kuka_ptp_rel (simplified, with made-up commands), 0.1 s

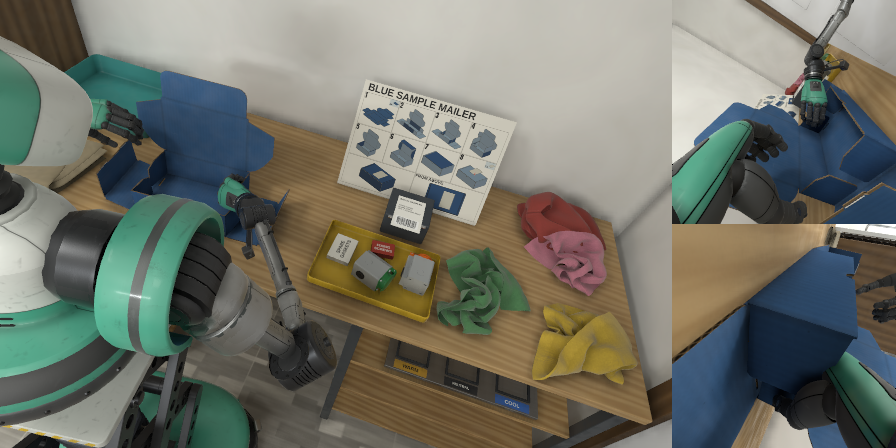R joints 10 36 -26 110 40 -31 -80, 534 -128 40, 86 -8 -50, 6 100 -5, 0, tips 16 42 123, 21 56 125, 4 55 125, -12 55 121, -27 54 109. L joints 28 39 -12 97 100 -72 -82, 513 159 153, 36 -44 -82, 6 89 -45, 65, tips 15 -7 124, 21 -87 125, 4 -87 125, -13 -88 122, -28 -89 109. Torso joints 254. Base. Camera -229 -397 854, 67 1 -75, 17 -98 14

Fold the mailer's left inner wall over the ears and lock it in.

L: PTP_REL {A1 0.76, A2 -0.75, A3 1.29, A4 -5.64, A5 3.87, A6 -3.59, A7 -2.90}
L: GRIP(92.1)
L: SET_thumb({thumb_x 0.0, thumb_y 4.9, thumb_z 0.0})
L: SET_index({index_x 0.0, index_y -4.9, index_z 0.1})
L: SET_middle({middle_x 0.0, middle_y -4.9, middle_z 0.0})
L: SET_ring({ring_x 0.0, ring_y -5.0, ring_z 0.1})
L: SET_little({little_x 0.3, little_y -3.5, little_z -1.9})
